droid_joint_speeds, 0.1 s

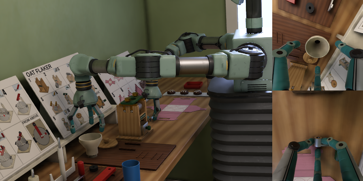R joints 89 38 -105 100 -112 77 -101, 507 -157 18, 3 16 -99, 77 -63 -8, 27, tips 0 -18 147, 18 10 147, -22 13 145. L joints 97 30 -101 52 -114 107 28, 644 304 134, 0 0 -100, 76 65 0, 106, tips 0 62 147, 53 -31 147, -52 -30 147. Torso joints 376. Base. Camera 17 1798 670, 27 -93 -25, -96 -25 -9

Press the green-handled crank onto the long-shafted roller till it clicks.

[0.00, 0.00, 0.00, 0.00, 0.00, 0.00, 0.00, 0.93, 0.000, 0.086, -0.034, -0.071, -0.046, -0.052, 0.098, -0.054, -0.046, 0.00, 0.00, 0.00, 0.00, 0.00, 0.00, 0.00, 0.25, 0.000, 0.000, 0.000, 0.000, 0.000, 0.000, 0.000, 0.000, 0.000, 0.000, 0.000, 0.000, 0.00]
